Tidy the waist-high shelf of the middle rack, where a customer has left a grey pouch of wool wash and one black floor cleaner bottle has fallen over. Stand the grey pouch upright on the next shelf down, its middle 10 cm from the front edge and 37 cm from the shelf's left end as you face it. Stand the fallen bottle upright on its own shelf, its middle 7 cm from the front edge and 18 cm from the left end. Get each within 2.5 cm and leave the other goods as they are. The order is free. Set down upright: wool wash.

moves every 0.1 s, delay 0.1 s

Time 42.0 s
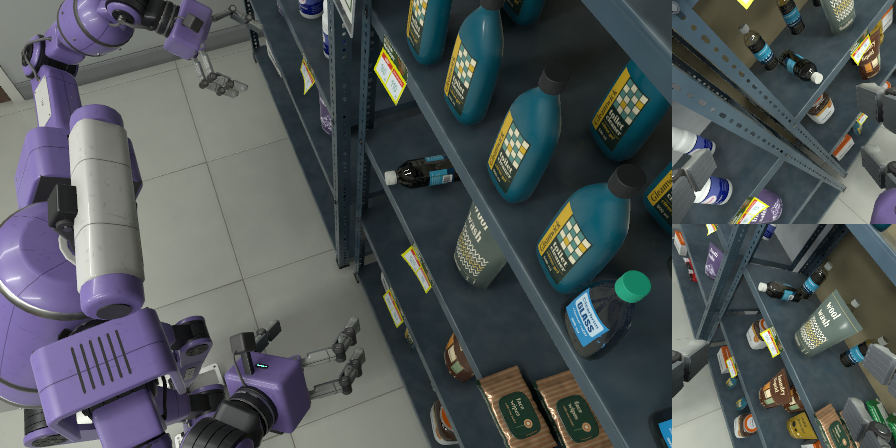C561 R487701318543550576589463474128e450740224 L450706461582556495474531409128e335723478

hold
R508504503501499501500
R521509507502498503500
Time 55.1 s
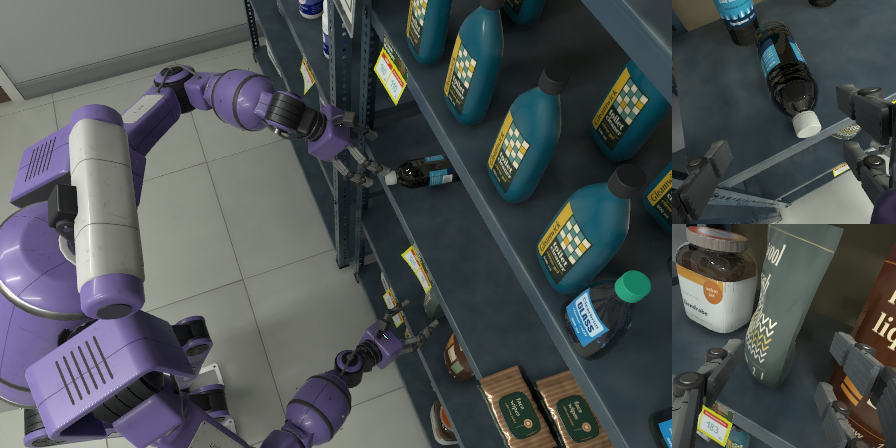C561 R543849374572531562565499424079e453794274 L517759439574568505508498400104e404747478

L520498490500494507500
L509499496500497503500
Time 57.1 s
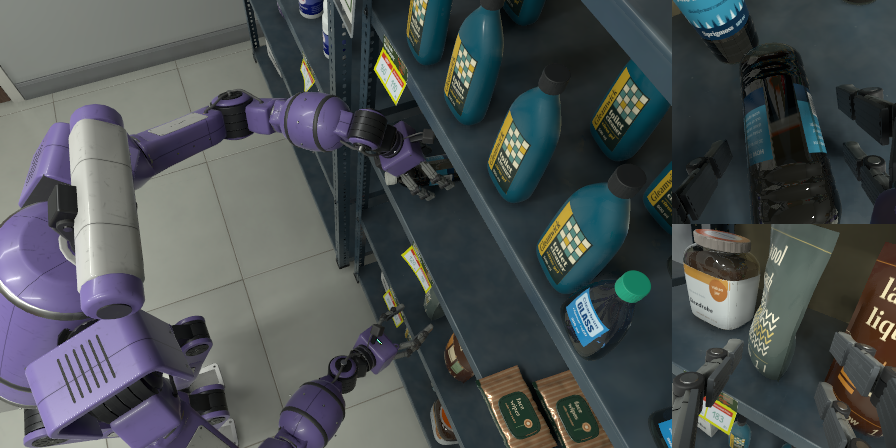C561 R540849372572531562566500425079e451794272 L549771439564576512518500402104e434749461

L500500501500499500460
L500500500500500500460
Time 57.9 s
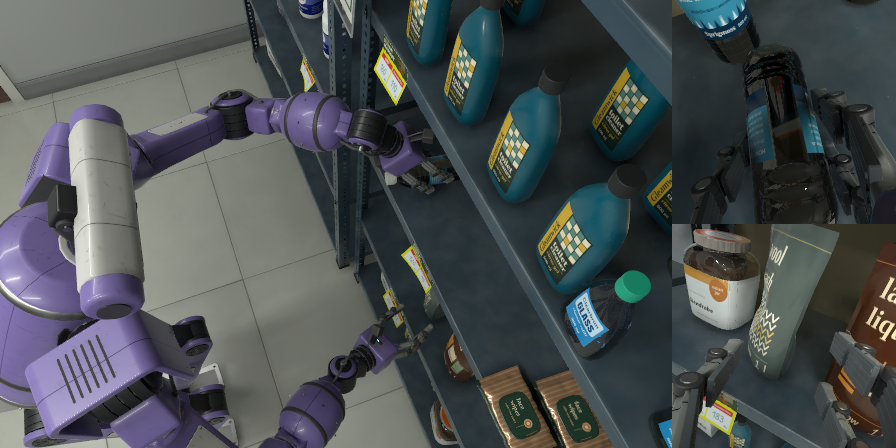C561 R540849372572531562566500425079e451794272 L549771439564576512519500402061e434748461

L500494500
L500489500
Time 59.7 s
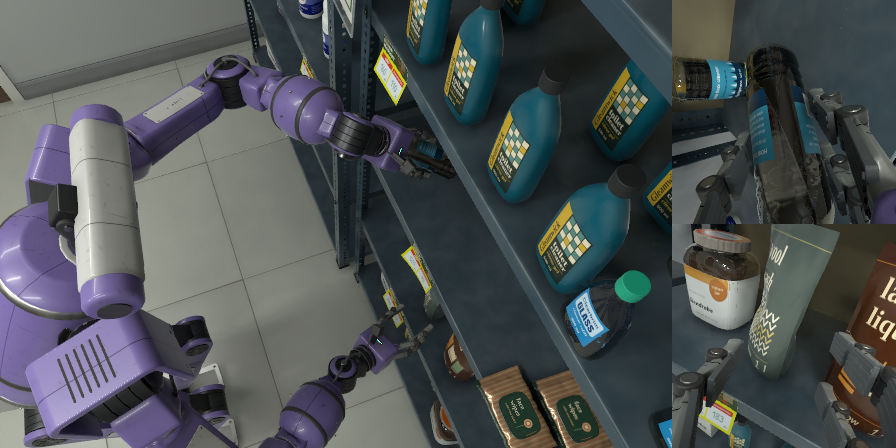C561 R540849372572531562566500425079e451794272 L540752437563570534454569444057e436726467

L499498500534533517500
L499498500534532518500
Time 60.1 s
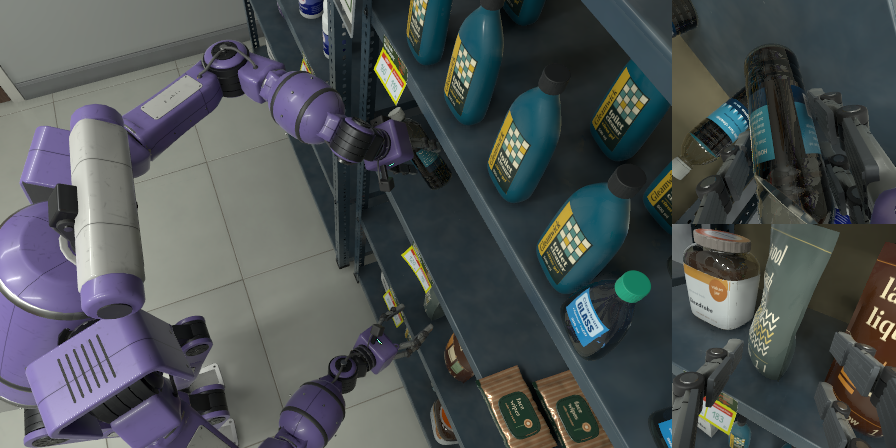C561 R540849372572531562566500425079e451794272 L540752438562568539423562514057e437717467

L500498500533531519500
L499498500528527517500
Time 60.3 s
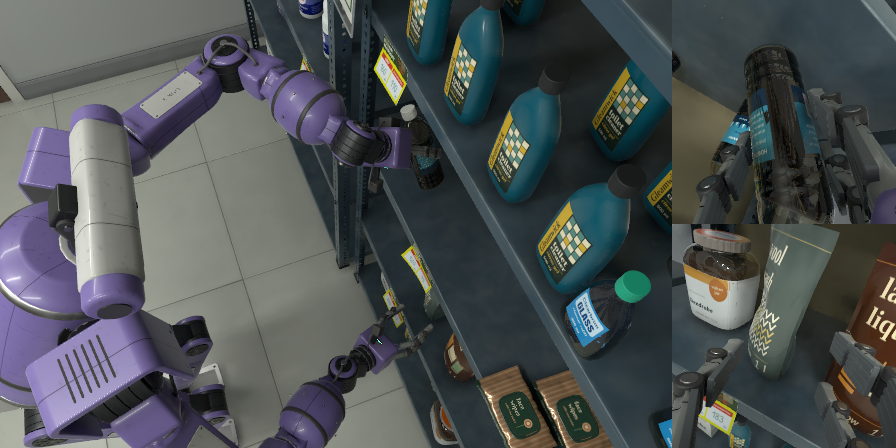C561 R540849372572531562566500425079e451794272 L540752437562567541423542547057e437713467

L499499500523521514500
L499507500515514509500
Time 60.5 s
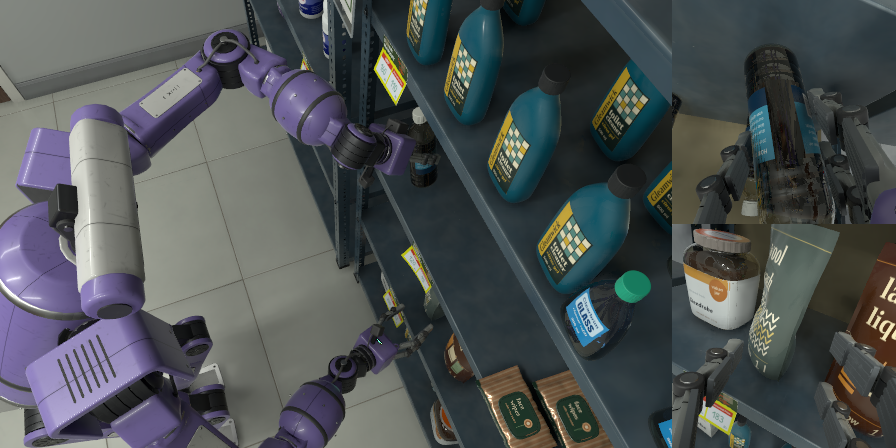C561 R540849372572531562566500425079e451794272 L540752438561566543431518570057e438709466

L499514499508508505500
L499513500
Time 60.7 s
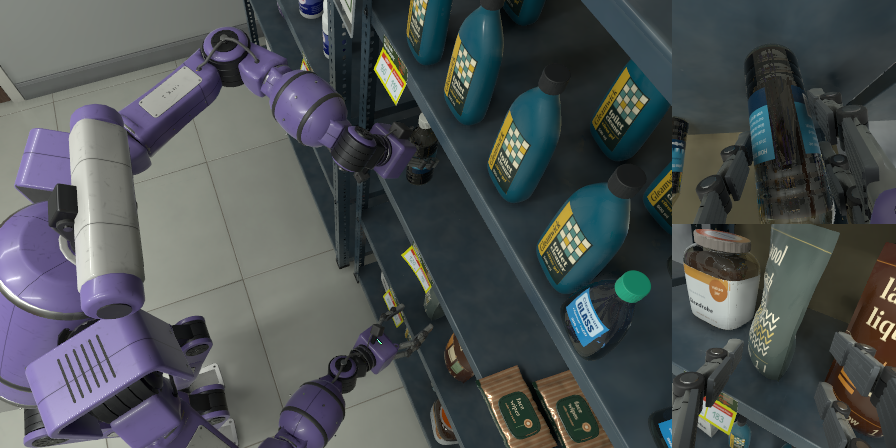C561 R540849372572531562566500425079e451794272 L540753438561566544439504579057e438708465

L500508500501501501500
hold
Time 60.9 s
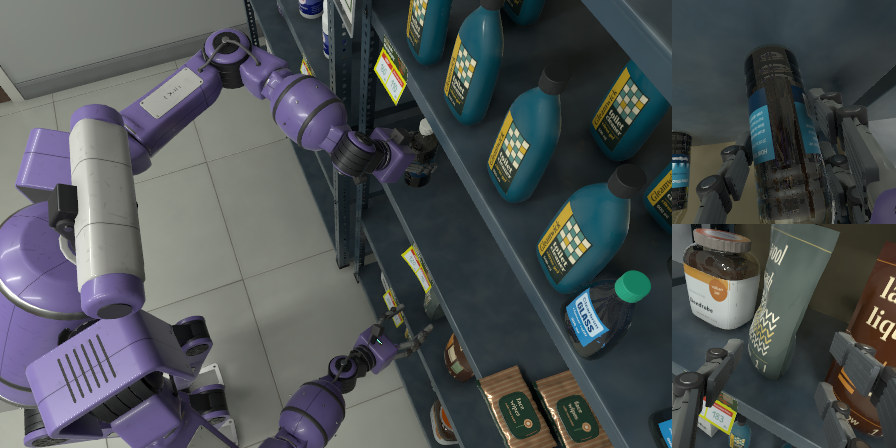C561 R540849372572531562566500425079e451794272 L540757438561565544441500581057e438709466

hold
L499498499
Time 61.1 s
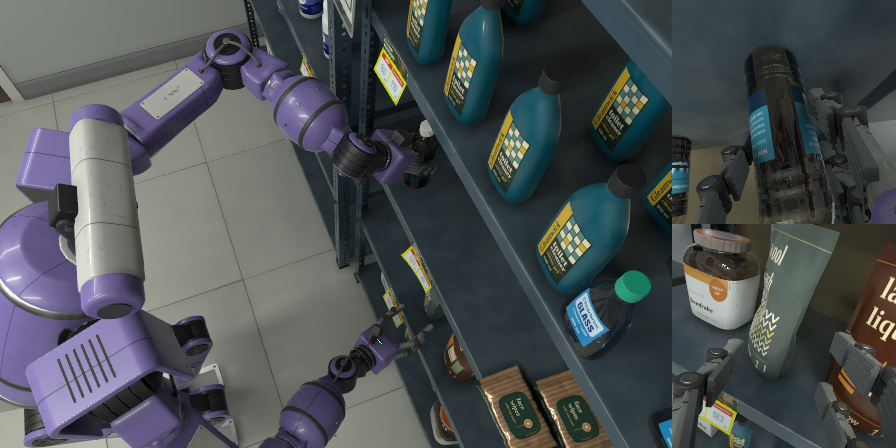C561 R540849372572531562566500425079e451794272 L540758438561566544441500581057e439710465

hold
hold
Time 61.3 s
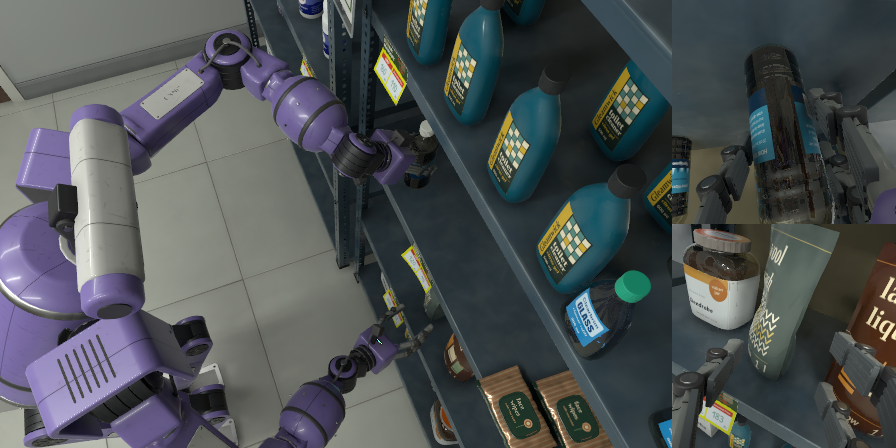C561 R540849372572531562566500425079e451794272 L540758438561566544441500581057e439710465

hold
L499499500
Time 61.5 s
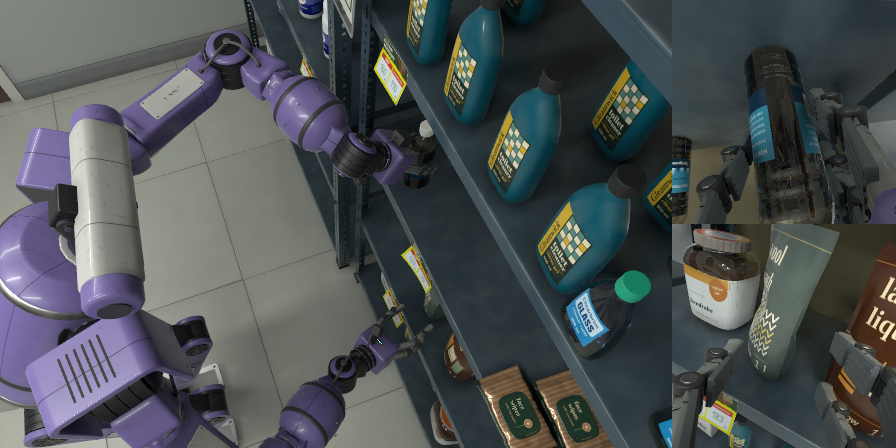C561 R540849372572531562566500425079e451794272 L540758438561566544441500581057e439710465

L500501500500500500540
L500501500500500500540
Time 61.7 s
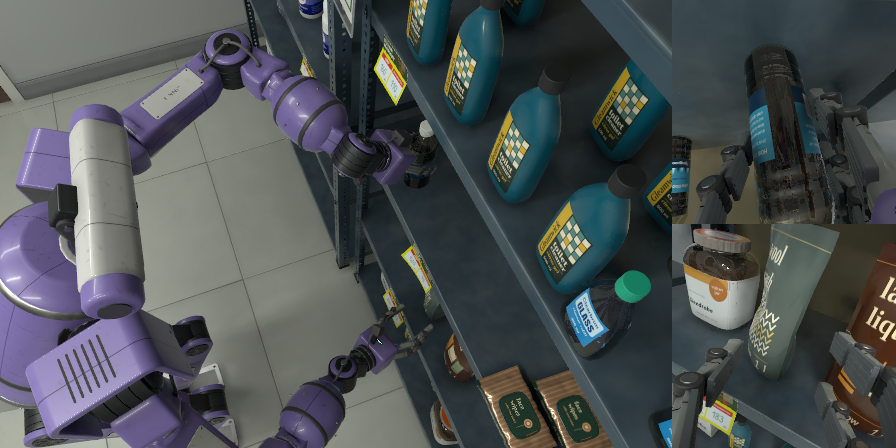C561 R540849372572531562566500425079e451794272 L540758438561566544441500581057e438710465

L499501499500500500540
L499501499500500500540
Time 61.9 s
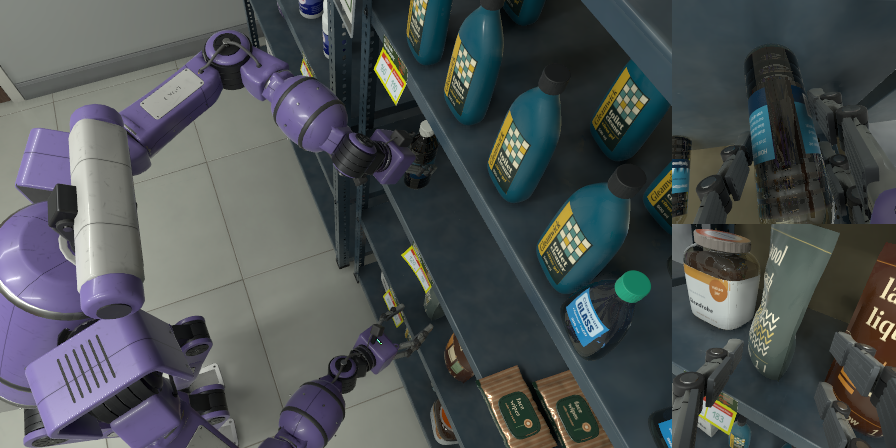C561 R540849372572531562566500425079e451794272 L540758438561566544441500581058e439710465

L500501500500500500536
hold
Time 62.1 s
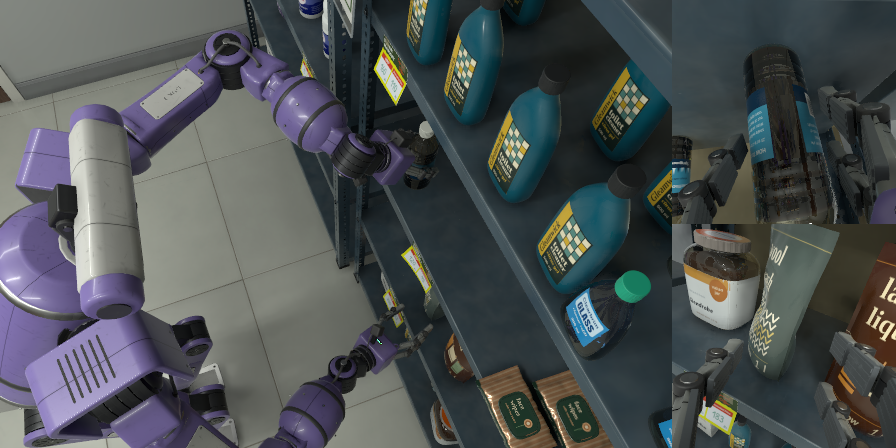C561 R540849372572531562566500425079e451794272 L539758437561566544441500581085e439710465

hold
hold
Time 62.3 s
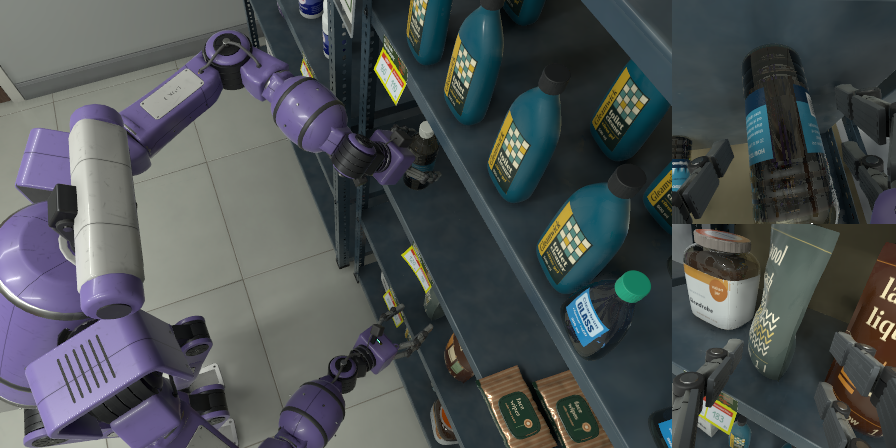C561 R540849372572531562566500425079e451794272 L540758438561566544441500581104e439710465

L498500499
L490500494
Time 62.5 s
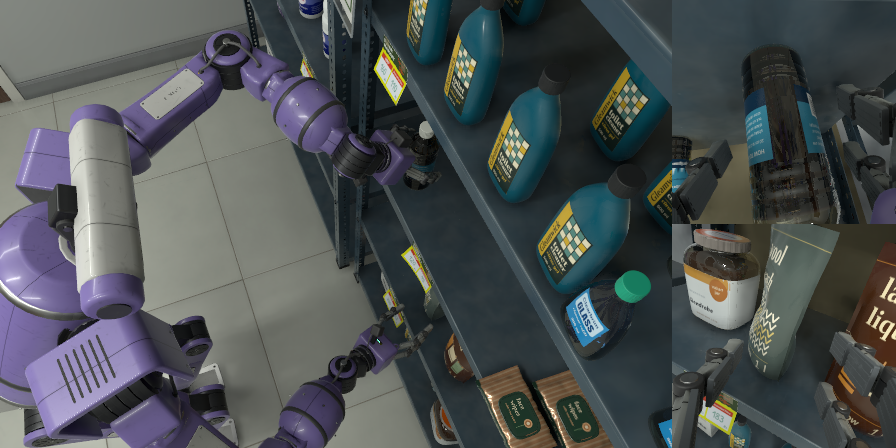C561 R540849372572531562566500425079e451794272 L540758438561566544441500581104e439710465

L482500488
L474499482500501500500
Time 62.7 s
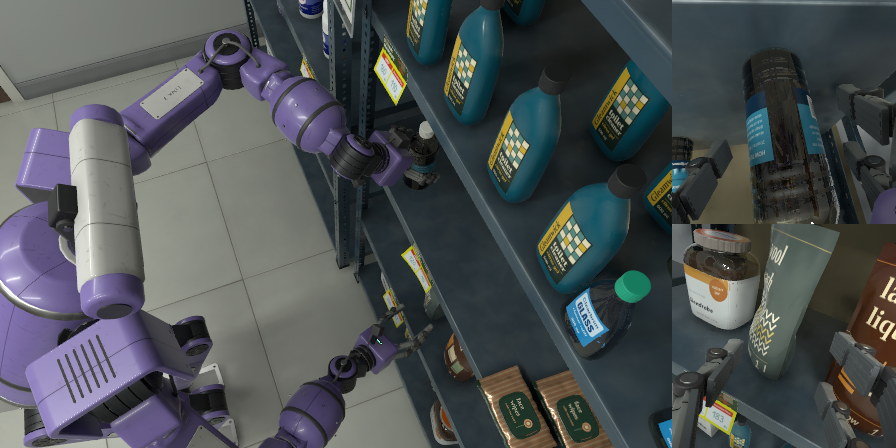C561 R540849372572531562566500425079e451794272 L538758436561566544441500581104e438710466

L468499478
L465500477500501500500
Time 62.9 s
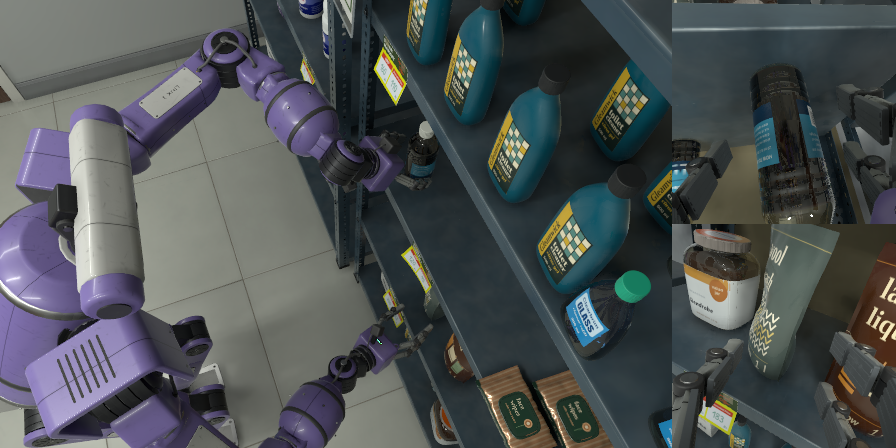C561 R540849372572531562566500425079e451794272 L532758432561566544442500582104e437709467

L466500477500501500500
L471500481
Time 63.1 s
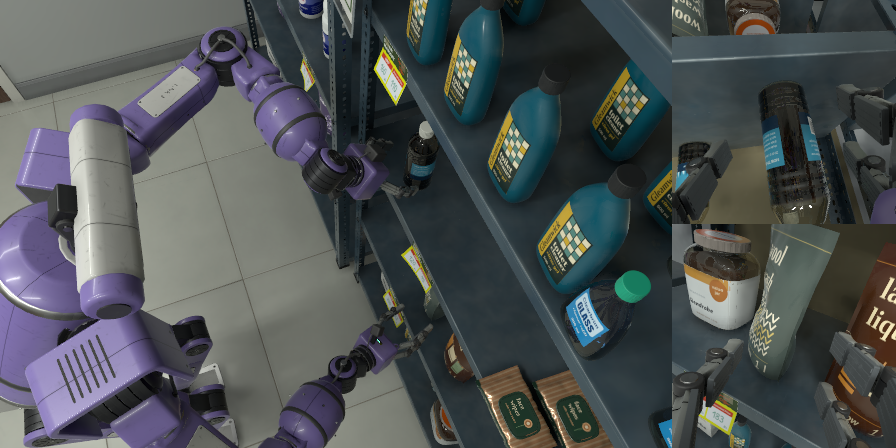C561 R540849372572531562566500425079e451794272 L524758427562565543443500582104e436709468

L478500485500500500500
L488501492
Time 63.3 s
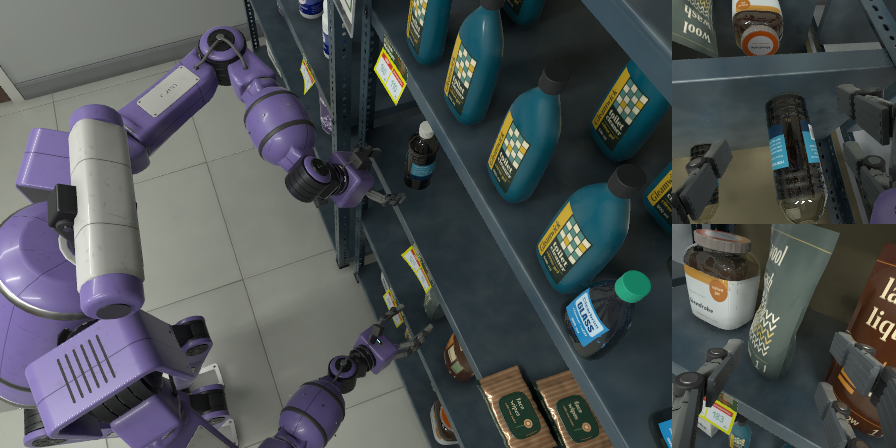C561 R540849372572531562566500425079e451794272 L518758422563565543443500582104e436709468

hold
hold
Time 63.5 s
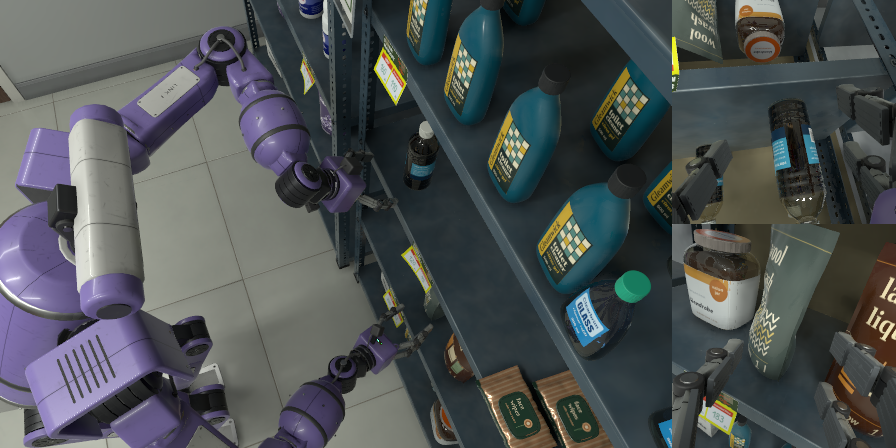C561 R540849372572531562566500425079e451794272 L515758420563565543443501582104e436709468

hold
hold
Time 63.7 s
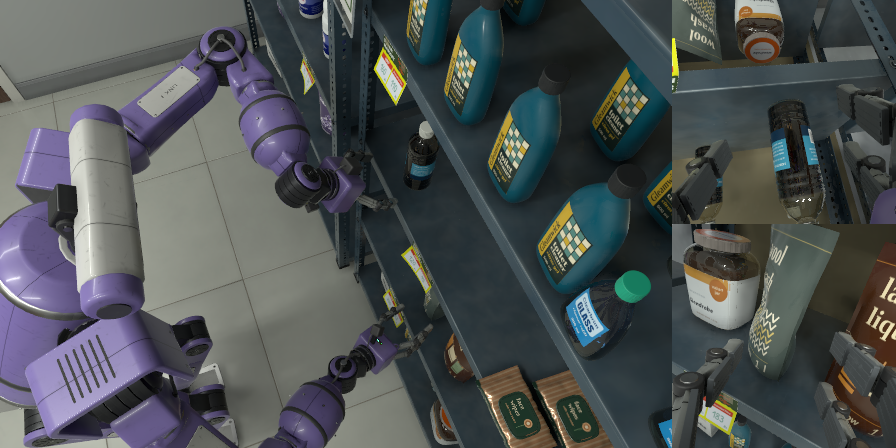C561 R540849372572531562566500425079e451794272 L515758420563565543443500582104e436709468

hold
hold
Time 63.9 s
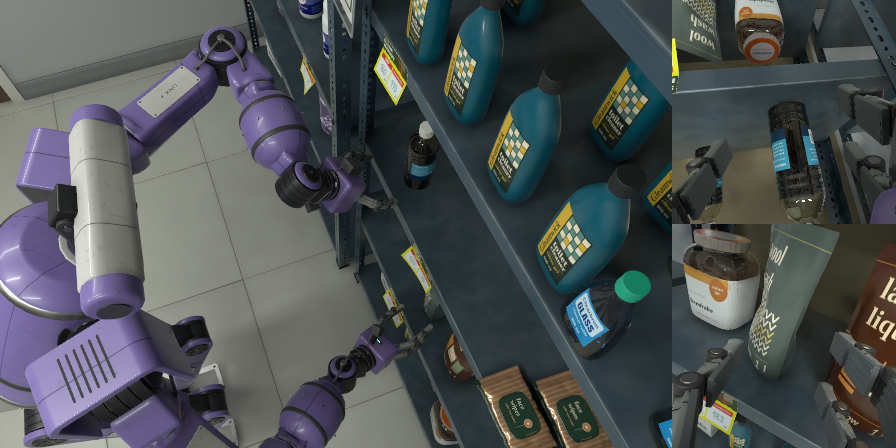C561 R540849372572531562566500425079e451794272 L515758420563565543443500582104e436709468

hold
hold
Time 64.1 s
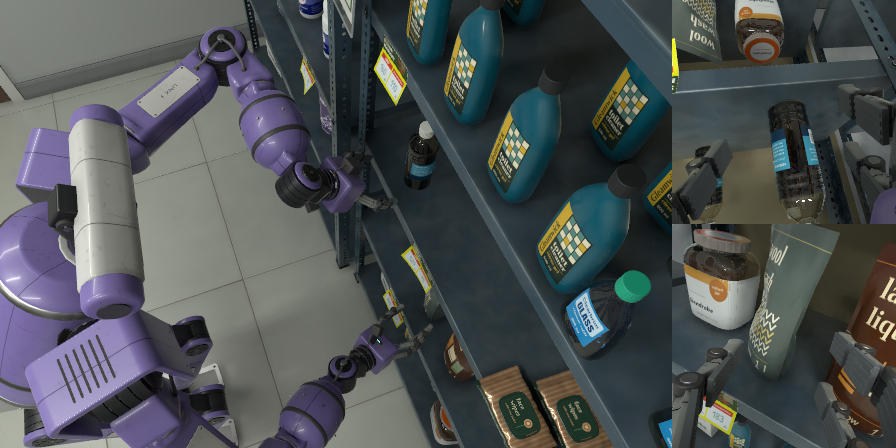C561 R540849372572531562566500425079e451794272 L515758420563565543443500582104e436709468

hold
hold
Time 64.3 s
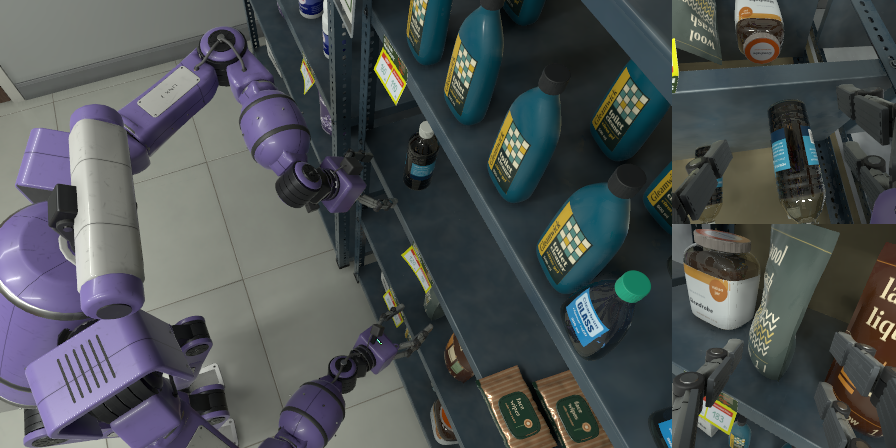C561 R540849372572531562566500425079e451794272 L515758420563565543443500582104e436709468

hold
hold
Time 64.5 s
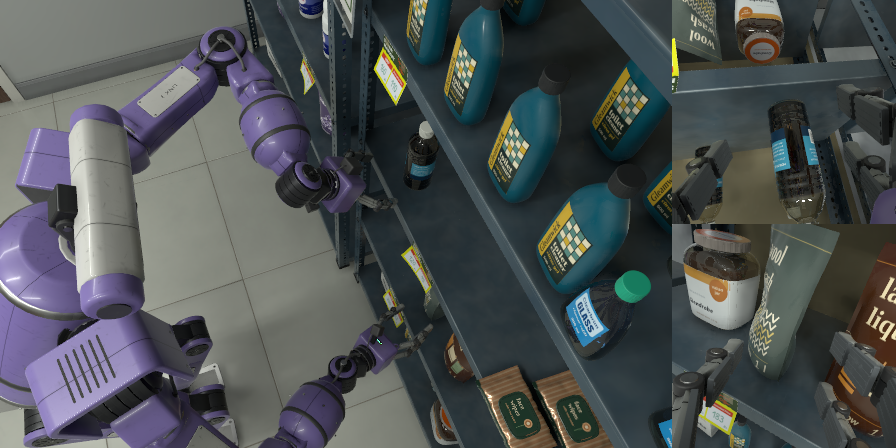C561 R540849372572531562566500425079e451794272 L515758420563565543443500582104e436709468

done
